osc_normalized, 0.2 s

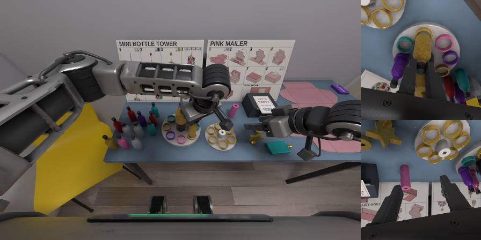R 365 -267 144, 55 28 -79, -45 89 0, 61. L 383 -51 129, 23 12 -97, -46 89 0, 15. Base. Head 0 53. Camera 115 0 489, 61 0 -80, 0 -100 0

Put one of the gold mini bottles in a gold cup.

[0.000, 0.000, 0.000, 0.000, 0.000, 0.000, -0.11, 0.001, -0.001, -0.021, 0.000, 0.000, 0.000, 0.83, 0.000, 0.000, 0.000, 0.000, 0.000]
